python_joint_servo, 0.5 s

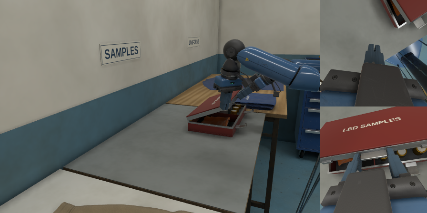R joints -23 -20 114 -24 -49 32, 462 -126 154, 77 -1 -64, -1 -100 0, 60. L joints -3 5 108 8 -104 -40, 485 167 173, 14 -14 -98, -71 -70 0, 2. Torso joints 798. Base. Camera 287 1129 457, 43 -86 -28, -90 -44 -3
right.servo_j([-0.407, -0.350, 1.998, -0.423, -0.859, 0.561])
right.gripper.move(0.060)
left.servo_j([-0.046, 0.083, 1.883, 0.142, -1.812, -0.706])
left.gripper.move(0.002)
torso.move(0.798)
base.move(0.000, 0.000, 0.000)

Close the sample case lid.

right.servo_j([-0.460, -0.390, 1.819, -0.662, -0.644, 0.842])
right.gripper.move(0.054)
left.servo_j([-0.047, 0.085, 1.881, 0.141, -1.812, -0.705])
left.gripper.move(0.006)
